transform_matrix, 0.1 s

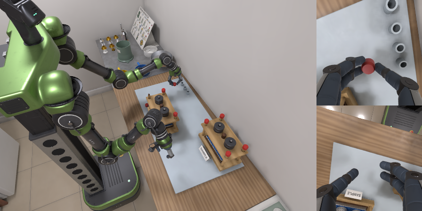R 399 -349 191, 0 0 -100, -32 95 0, 42, tips 0 -30 146, 12 29 146, -12 29 146. L 725 189 101, 1 1 -100, 89 -45 1, 18, tips 0 18 145, 12 -16 147, -12 -18 147. Base. Camera 230 -763 1085, 22 61 -76, 92 -38 -4
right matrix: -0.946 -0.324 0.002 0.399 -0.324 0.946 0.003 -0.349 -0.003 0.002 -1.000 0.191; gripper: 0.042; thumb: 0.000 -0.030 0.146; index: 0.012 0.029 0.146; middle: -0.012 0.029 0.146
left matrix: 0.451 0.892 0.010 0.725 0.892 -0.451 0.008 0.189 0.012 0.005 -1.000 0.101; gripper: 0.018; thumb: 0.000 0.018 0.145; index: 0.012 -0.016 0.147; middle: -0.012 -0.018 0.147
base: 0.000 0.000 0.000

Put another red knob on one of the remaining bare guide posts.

right matrix: -0.946 -0.324 0.003 0.399 -0.324 0.946 0.004 -0.349 -0.004 0.003 -1.000 0.190
left matrix: 0.498 0.867 -0.005 0.671 0.867 -0.497 0.010 0.165 0.006 -0.009 -1.000 0.145; gripper: 0.003; thumb: 0.000 0.009 0.142; index: 0.012 -0.008 0.145; middle: -0.012 -0.009 0.144
